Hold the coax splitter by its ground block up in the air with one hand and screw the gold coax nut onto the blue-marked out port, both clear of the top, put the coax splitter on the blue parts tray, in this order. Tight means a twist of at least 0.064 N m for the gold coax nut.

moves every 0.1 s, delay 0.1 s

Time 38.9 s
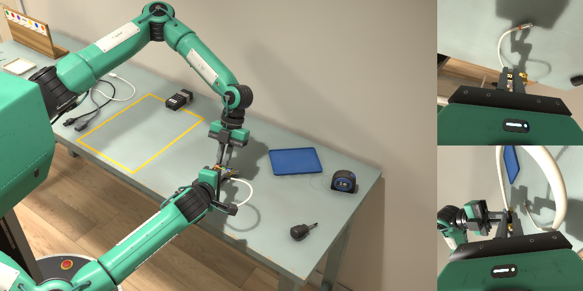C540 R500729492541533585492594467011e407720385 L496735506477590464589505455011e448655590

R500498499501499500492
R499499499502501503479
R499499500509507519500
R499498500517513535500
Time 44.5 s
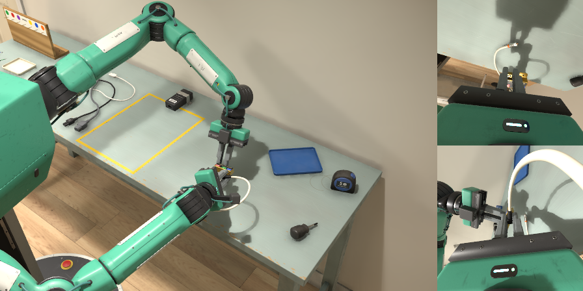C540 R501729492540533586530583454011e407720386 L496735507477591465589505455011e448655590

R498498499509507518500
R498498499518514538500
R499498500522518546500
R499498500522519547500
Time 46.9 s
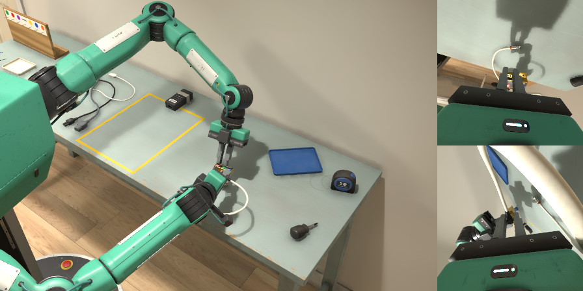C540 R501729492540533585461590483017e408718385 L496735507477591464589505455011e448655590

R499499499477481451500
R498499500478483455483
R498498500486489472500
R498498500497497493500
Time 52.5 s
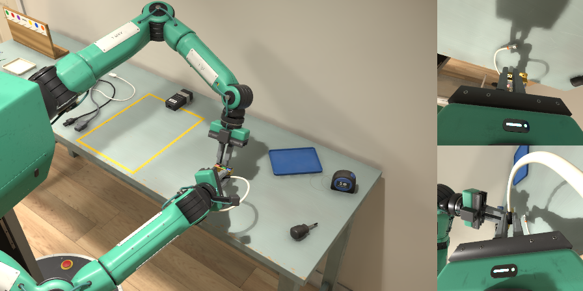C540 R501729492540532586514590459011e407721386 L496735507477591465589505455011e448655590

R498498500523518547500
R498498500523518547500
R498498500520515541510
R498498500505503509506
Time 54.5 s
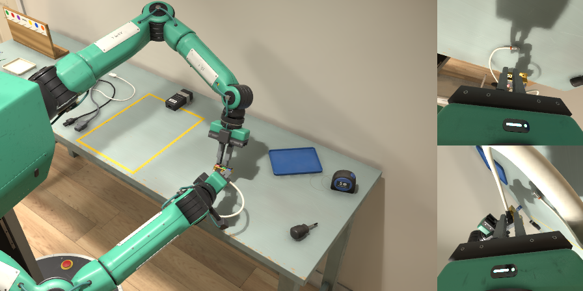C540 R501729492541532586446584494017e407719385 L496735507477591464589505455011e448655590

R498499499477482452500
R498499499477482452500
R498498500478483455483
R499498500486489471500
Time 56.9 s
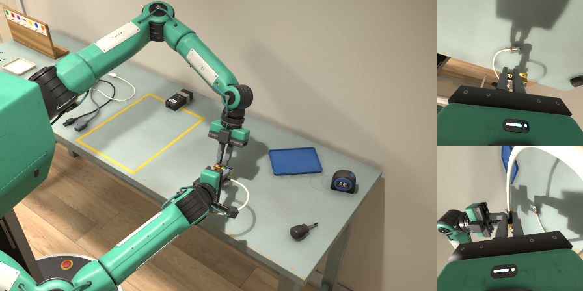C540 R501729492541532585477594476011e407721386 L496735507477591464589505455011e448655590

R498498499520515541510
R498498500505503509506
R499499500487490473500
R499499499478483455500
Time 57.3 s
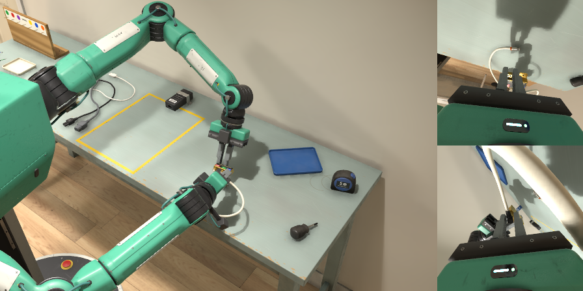C540 R501729492541532586446584494017e407720385 L496735507477591464589505455011e448655590

R498499499477482452500
R498499500477482452500
R498499500478483455483
R499498500486489471500
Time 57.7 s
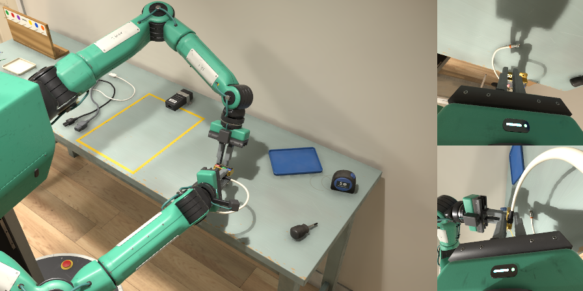C540 R501729492541532586517589458012e407721386 L496735507477591464589505455011e448655590

R499498500497498493500
R499498500509507518500
R498498499518514537500
R498499499523517546500
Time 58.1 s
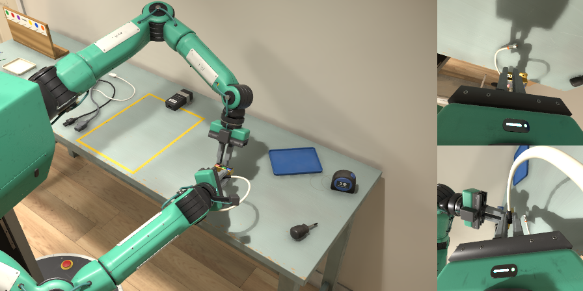C540 R501729492541532585514590459011e407721386 L497735507477591464589505456011e448655590

R498499500524518548500
R498499500524518547500
R498498500520515541510
R498498499504503509506
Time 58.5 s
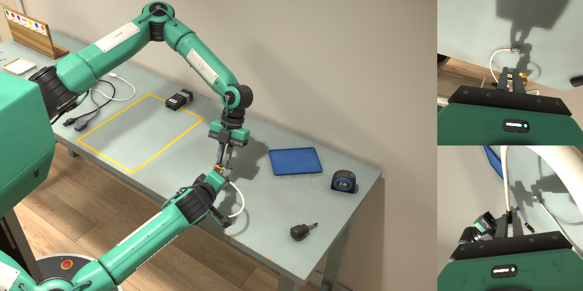C540 R501729492541532585444583495011e407720385 L496735507477591465589505455011e448655590

R499498499487490473500
R499499499479483455500
R498499500477482452500
R498499500476482452500
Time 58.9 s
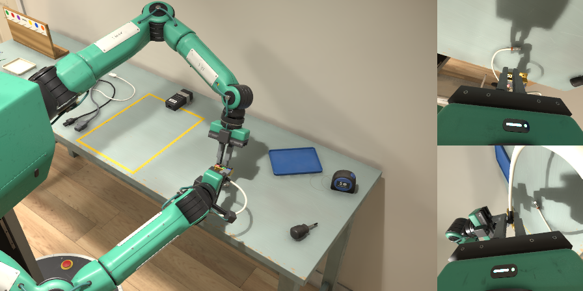C540 R501729492541532586480594474017e407720386 L496735507477591464589505455011e448655590

R498498500478483455483
R499498500486489471500
R499498500497497493500
R499498500509507518500
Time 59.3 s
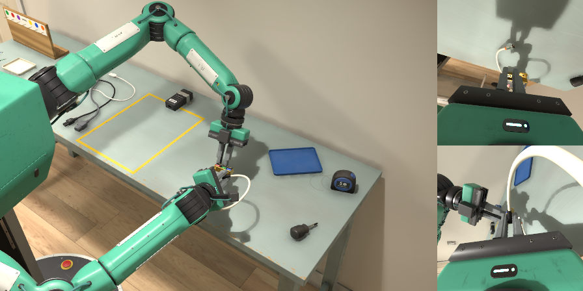C540 R501729492541532585534582453011e407721386 L497735507477591464589505455011e448655590

R498499500519514537500
R498498500523517546500
R498498499523518548500
R498498500523518548500e500500502
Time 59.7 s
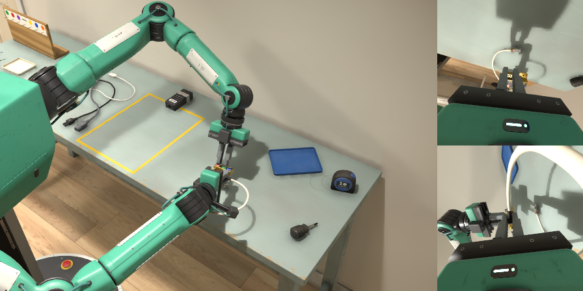C540 R501729492541532586477594475011e407720386 L496735507477591464589505456011e448655590

R498499500522517544510
R498499500514510528506
R499498499506504510500
hold
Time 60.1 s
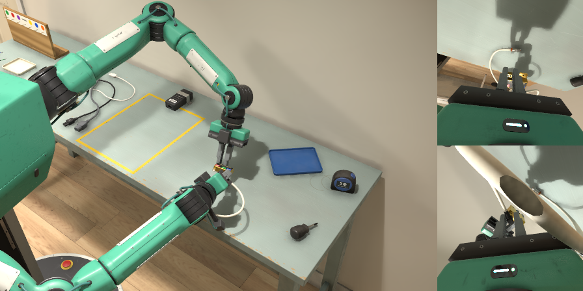C540 R501729492540532586431572505017e407720386 L496735507477591464589505455011e448655590

R498499500
R498499500
hold
hold
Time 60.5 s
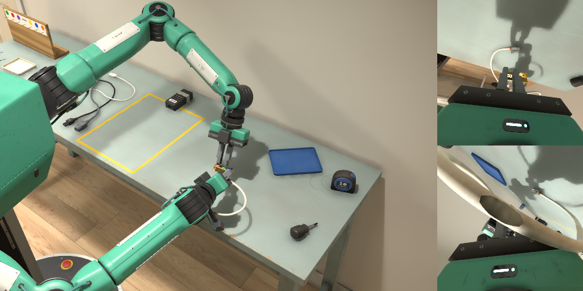C540 R501729492541532586431572506017e407720386 L496735507477591464589505455011e448655590

hold
hold
hold
hold
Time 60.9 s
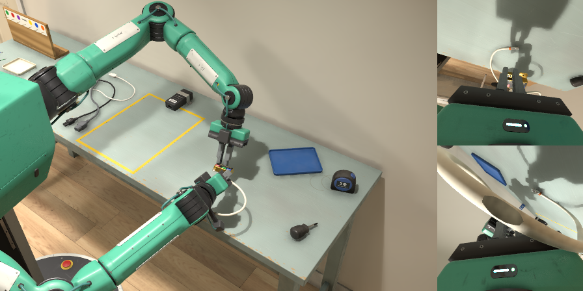C540 R501729492541532586431572506017e407720386 L496735507477591464589505455011e448655590

hold
hold
hold
hold
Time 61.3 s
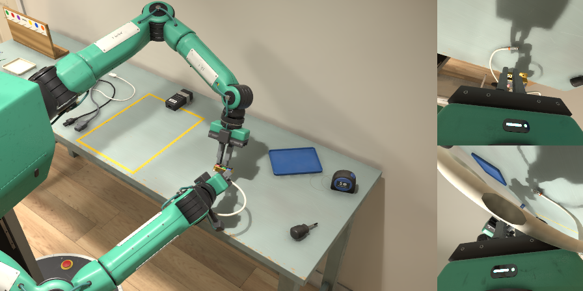C540 R501729492541532586431572506017e407720386 L496735507477591464589505455011e448655590

hold
hold
hold
hold
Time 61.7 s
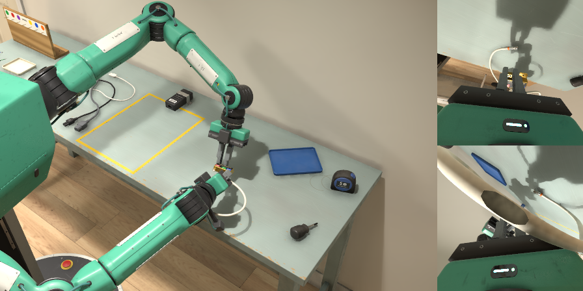C540 R501729492541532586431572506017e407720386 L496735507477591464589505455011e448655590

hold
hold
hold
hold
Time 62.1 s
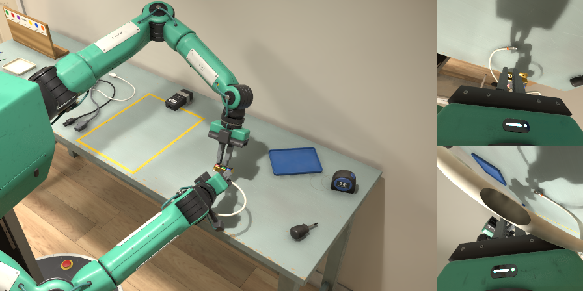C540 R501729492541532586431572506017e407720386 L496735507477591464589505455011e448655590

hold
hold
hold
hold
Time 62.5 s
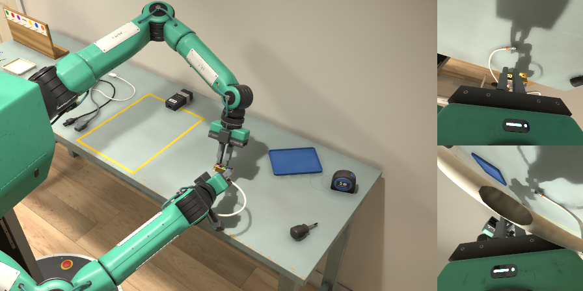C540 R501729492541532586431572506017e407720386 L496735507477591464589505455011e448655590

hold
hold
hold
hold
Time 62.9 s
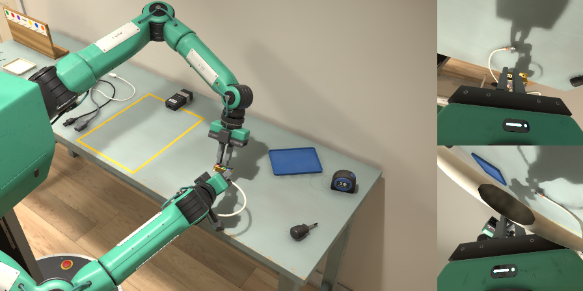C540 R501729492541532586431572506017e407720386 L496735507477591464589505455011e448655590

hold
hold
hold
hold
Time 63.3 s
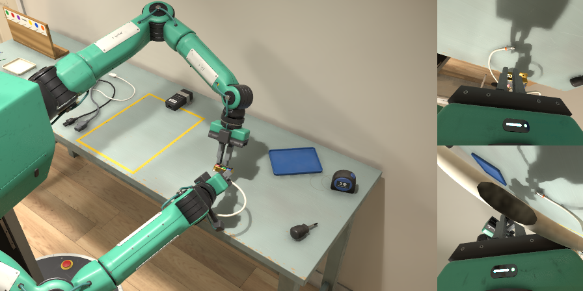C540 R501729492541532586431572506017e407720386 L496735507477591464589505455011e448655590

hold
hold
hold
hold
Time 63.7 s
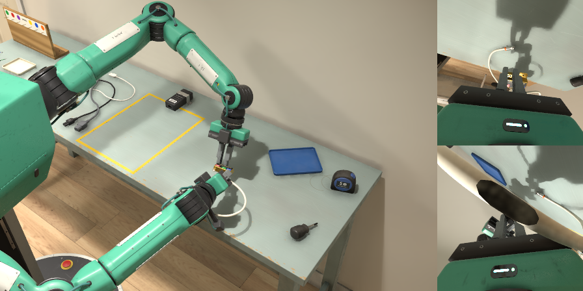C540 R501729492541532586431572506017e407720386 L496735507477591464589505455011e448655590

hold
hold
hold
R498499500499500500500
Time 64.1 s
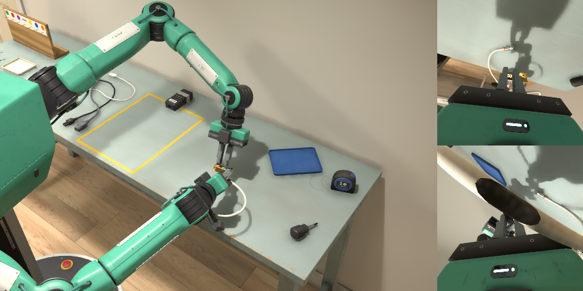C540 R501729492541532586431572506017e407720386 L496735507477591464589505455011e448655590

R499499500497498497500
R499499499490492481500
R499499499482486463500
R498499500478482454500
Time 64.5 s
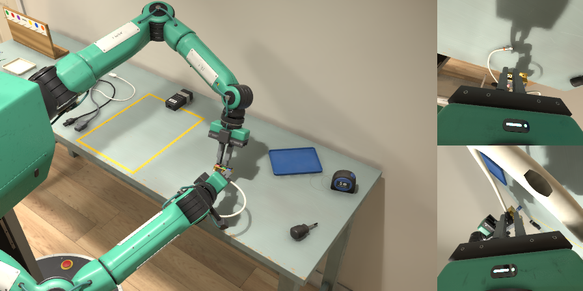C540 R501729492540533585446584493017e407720386 L496735507477591464589505455011e448655590

R498498500477481452500
R498499500477482452500
R499499500478483455483
R499498500486489472500
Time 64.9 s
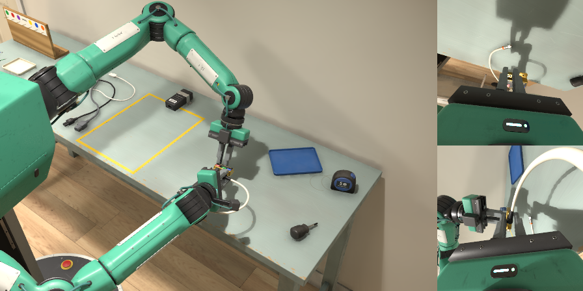C540 R501729492540533585516589458017e407721386 L496735507477591464589505455011e448655590

R498498500497497493500
R498498500509507518500
R498499499518515537500
R498498499522518546500
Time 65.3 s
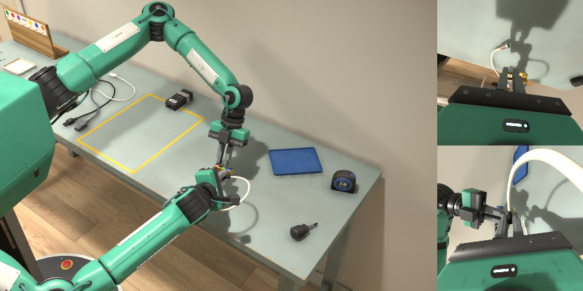C540 R501729492540533585514590459011e407721386 L496735507477591464589505455011e448655590

R499499499523518548500
R499499500523518548500
R499499500520516541510
R498498499504504508506
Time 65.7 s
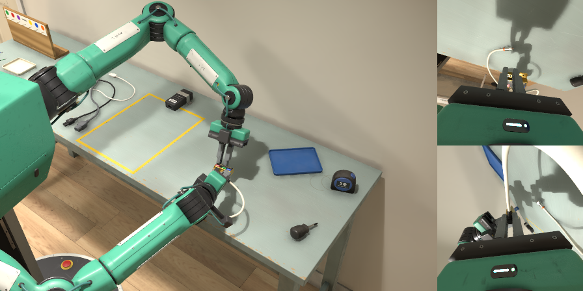C540 R501729492540533586444582495013e407720386 L496735507477591464589505455011e448655590

R498498499487490473500
R498499500478483456500
R499499500476482452500
R499499500477481451500
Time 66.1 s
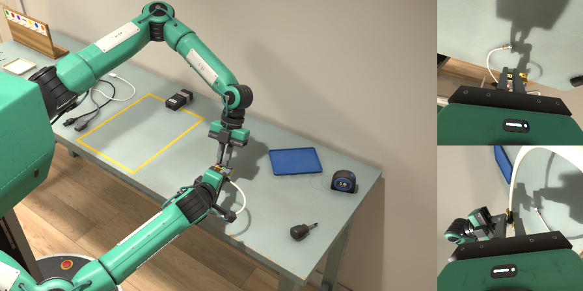C540 R501729492540533585479594473017e407720386 L496735507477591464589505455011e448655590

R498499499479482455483
R498499499486489472500
R499498500496498493500
R499498500509508518500
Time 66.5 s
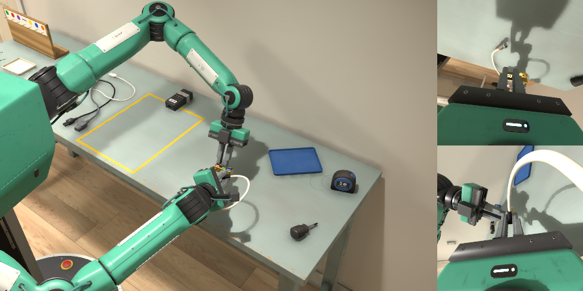C540 R501729492540533585533582453011e407721386 L496735507477591464589505455011e448655590

R499498500518515538500
R499499499522518546500
R499499499523519547500
R498499499523519547500
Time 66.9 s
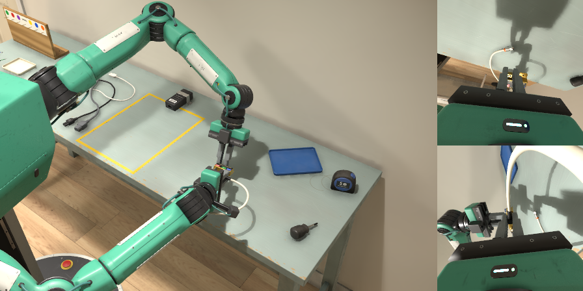C540 R501729492540533586477594475011e407720386 L497735507477591464589505455011e448655590

R499498500520516541510
R499499500504504509506
R498499500487490473500
R498499499478483455500
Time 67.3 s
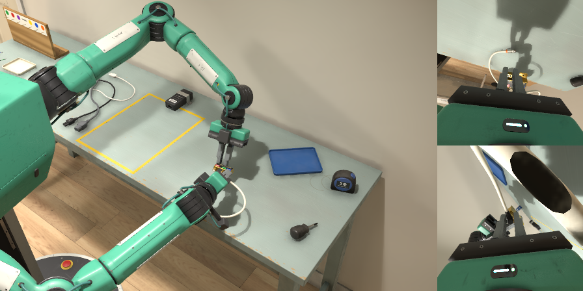C540 R501729492540533585446584494017e407720386 L496735507477591464589505455011e448655590

R498499499476482452500
R499498500476482452500
R499499500478482455483
R499499500487489472500
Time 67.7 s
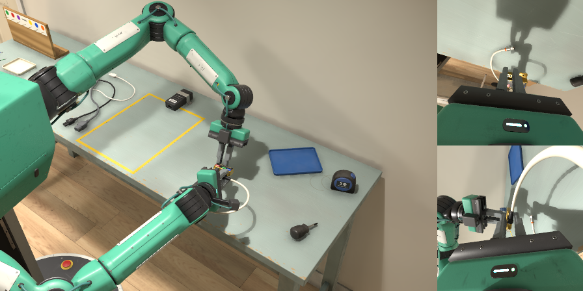C540 R501729492541533585517589457012e407720386 L496735507477591464589505455011e448655590

R498499500497497493500
R498498499509507518500
R498498499518515537500
R499499500522518546500
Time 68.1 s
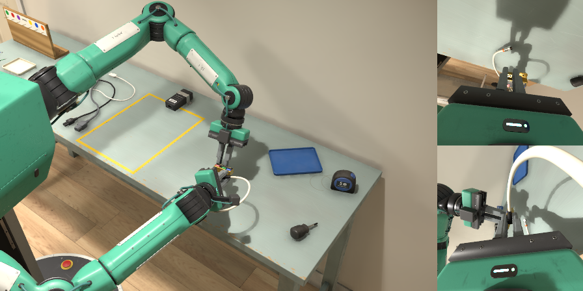C540 R501729492540533585514590459011e407721386 L496735507477591465589505455011e448655590

R499499500523518547500
R499499500523518548500
R498498499520516541510
R498498499504504508506
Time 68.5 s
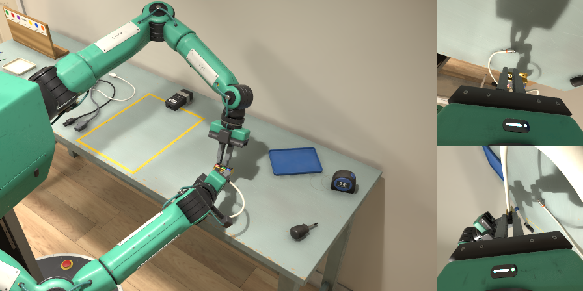C540 R501729492540533586444582495011e407720386 L496735507477591464589505455011e448655590

R498499500487490473500
R499499500478483455500
R499499500476482452500
R498499499476481452500
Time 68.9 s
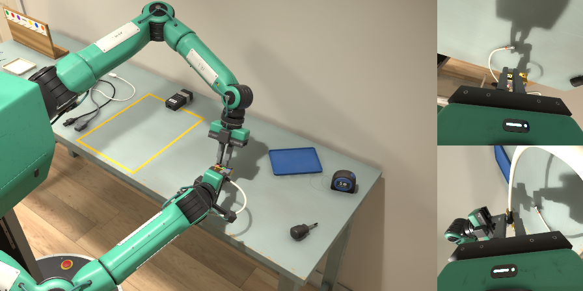C540 R501729492541533585480594473017e407720386 L496735507477591464589505455011e448655590

R498499499478482456483
R499498500487489472500
R499498500497498493500
R499498500509508518500
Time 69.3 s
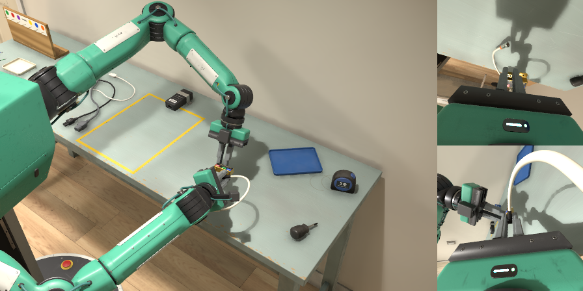C540 R501729492540533586533582453011e407721386 L497735507477591464589505455011e448655590

R499498500518515537500
R499499500522518546500
R499499500523518547500
R499499500523519547500e500501503
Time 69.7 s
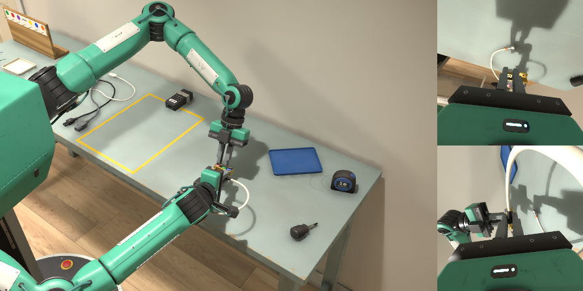C540 R501729492540533586476594475011e407720386 L497735507477591464589505455011e448655590

R498499500520516541510
R498499500504503508506
R499499500487490473500
R499498499478483455500
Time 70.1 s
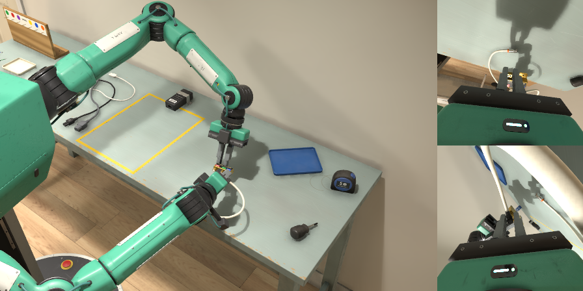C540 R501729492540533586446584493017e407720386 L496735507477591464589505455011e448655590

R498498499477482452500
R498498500477482452500
R498499500478483455500
R499499500486489472500
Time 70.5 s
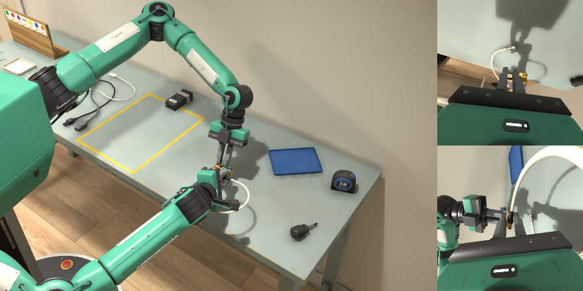C540 R501729492541533585517589458017e407721386 L496735507477591464589505455011e448655590

R499499500495496490500
hold
hold
R498498499500500500500
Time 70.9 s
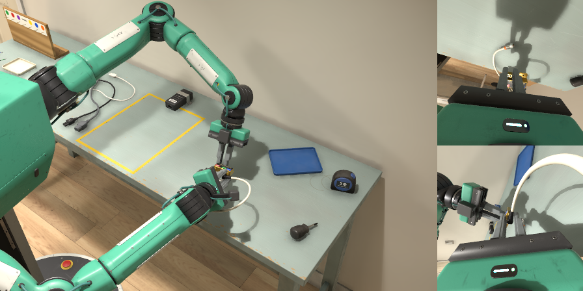C540 R501729492540533585534581452017e407721387 L496735507477591464589505455011e448655590

hold
hold
R498499500
R498499500500500500483
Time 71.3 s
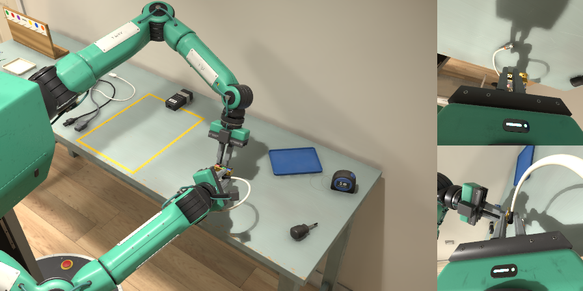C540 R501729492540533585534581452017e407721386 L496735507477591464589505455011e448655590

R498499500502500499500
R498499500504501501500
R498499500507504509500
R498498500510507520500
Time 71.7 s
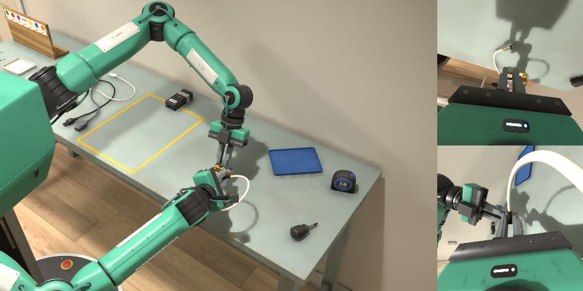C540 R501729492541531586531584455011e406722387 L496735507477591465589505455011e448655590

R498498500516512532500
R498498500520514540500
R498499500517512533500
R498499500511508523500
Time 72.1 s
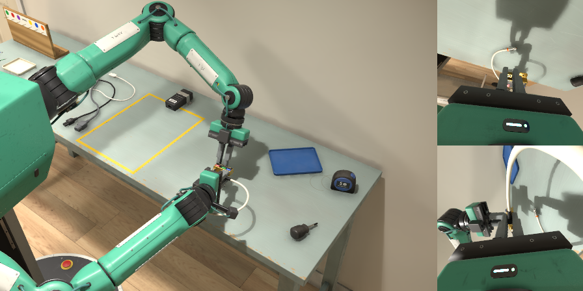C540 R501729492541531586481595475011e406722386 L496735507477591464589505455011e448655590

R498499500498498496500
hold
hold
R498498500500500500500
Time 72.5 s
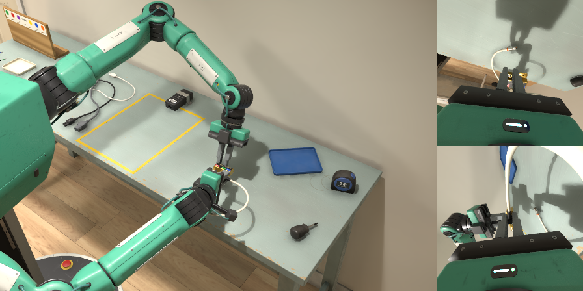C540 R501729492541531586480595476011e406722386 L496735507477591465589505455011e448655590

hold
R499498500501500501500
R498498500503502505500
R498498500505504510500
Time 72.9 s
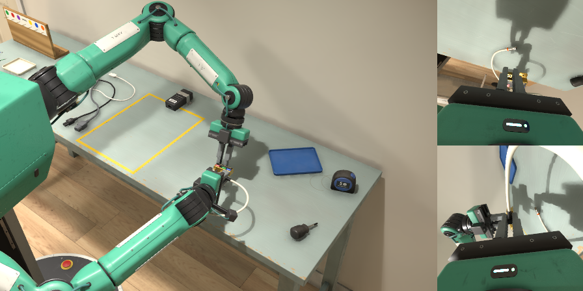C540 R501729492541531586478595477011e406722386 L496735507477591464589505455011e448655590

R498498500508505516500
R498498500511507521500
R498498500512508524500
R498498500512508524500
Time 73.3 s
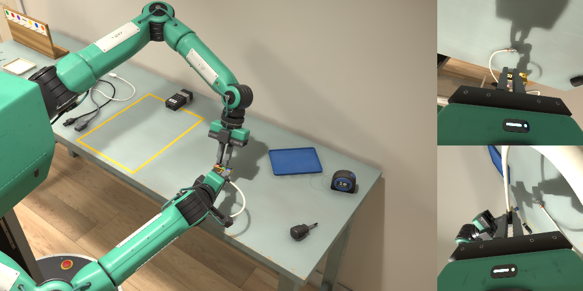C540 R501729492541531586453588491011e406721386 L496735507477591464589505455011e448655590

R498498500510507519500
R498498500506504512510
R498498500499499497506
R498499500491493482500
